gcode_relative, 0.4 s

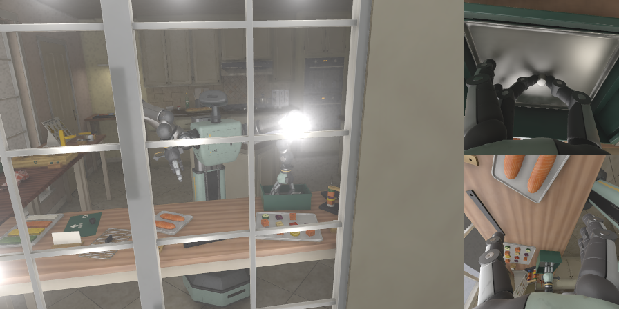R 405 -380 256, 6 22 -97, -97 24 0, 126, tips 0 -75 145, 23 74 147, 0 74 147, -23 74 147. L 537 195 49, -1 -2 -100, 45 89 -3, 9, tips 0 15 144, 23 -79 145, 0 -12 146, -23 -78 145. Base. Camera 1885 -818 784, -86 43 -28, 46 89 -3

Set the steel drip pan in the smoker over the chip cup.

T1 G91 G1 X-0.7 Y-0.5 Z0.1
T2 G91 G1 X-0.3 Y-0.3 Z0.3 A0.0 B0.0 C0.0 S108.5
T2 M100 (thumb) 0.0 74.5 10.9
T2 M100 (index) 0.0 3.6 1.2
T2 M100 (middle) 0.0 -78.6 18.9
T2 M100 (ring) 0.0 4.1 1.4
